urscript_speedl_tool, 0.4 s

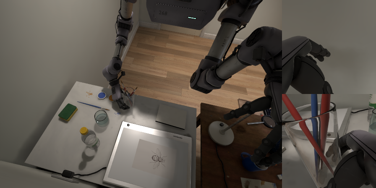R -35 786 470, 69 71 -16, -22 -1 -98, 69, tips 15 5 124, 24 88 126, 5 89 125, -12 42 58, -27 39 53. L 257 320 109, -50 82 -29, -7 30 95, 96, tips 15 12 123, 26 -105 124, 5 -106 125, -16 -106 122, -40 -102 103. Base. Camera 821, 5 83 56, 100 -6 0

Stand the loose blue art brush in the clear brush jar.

speedl(in_tool([0.000, 0.000, 0.000, 0.00, 0.00, 0.00]), a=5) # right
rq_move(16) # right
set_thumb([0.000, -0.018, 0.000]) # right
set_index([0.000, 0.018, 0.000]) # right
set_middle([0.000, 0.018, 0.000]) # right
set_ring([0.001, -0.006, 0.012]) # right
set_little([0.002, -0.003, 0.011]) # right
speedl(in_tool([0.000, 0.000, 0.000, 0.00, 0.00, 0.00]), a=5) # left
rq_move(0) # left
set_thumb([0.000, 0.000, 0.000]) # left
set_index([0.000, 0.000, 0.000]) # left
set_middle([0.000, 0.000, 0.000]) # left
set_ring([0.000, 0.000, 0.000]) # left
set_little([0.000, 0.000, 0.000]) # left
set_base([0.000, 0.000, 0.000])
